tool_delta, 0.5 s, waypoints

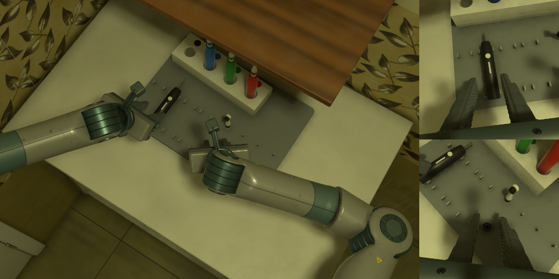R 13 1211 428, -5 85 52, 100 0 9, 32. L -145 1213 517, 29 84 45, 82 2 -58, 40. Base. Camera 2109, 0 94 34, 100 0 0

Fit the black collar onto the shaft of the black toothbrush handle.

R479499549501499498500 L494501554499495497500 B500500500
